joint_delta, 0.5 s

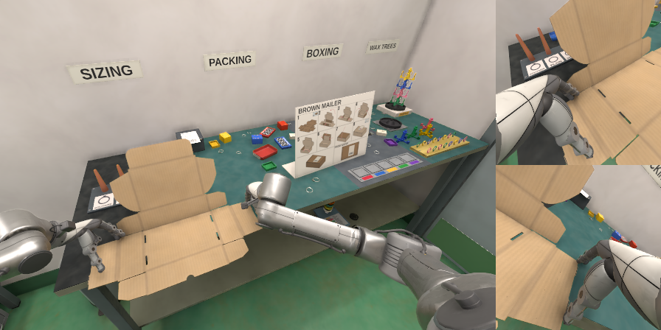R joints 24 43 -39 112 16 -76 57, 631 -265 835, 5 -1 -100, 100 -7 5, 104, tips 9 -12 132, 25 105 137, 7 113 136, -11 43 71. L joints 55 61 -73 106 67 -40 58, 634 191 853, -27 -36 -89, -95 23 20, 104, tips 9 10 133, 26 -112 135, 7 -111 136, -11 -44 72. Torso joints 734. Base. Head -23 37. Camera 134 -33 1447, 74 -31 -60, -39 -92 0

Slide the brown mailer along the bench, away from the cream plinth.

R487499503556472464522498t501508502i500511497m500500500r500500500 L524521509510560481469498t500500500i500500500m502507501r500500500 B500500500
